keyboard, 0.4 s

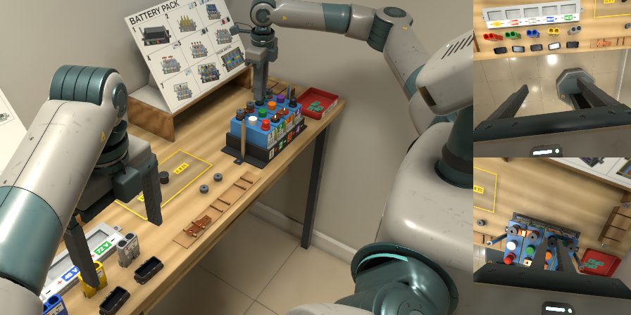R 75 667 1165, 0 100 -1, 46 0 89, 23. L -169 511 432, 0 100 0, 53 0 85, 128. Base. Camera 803, 0 62 79, 100 0 0

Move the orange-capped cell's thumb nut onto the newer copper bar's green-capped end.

R> r2 q1 x23
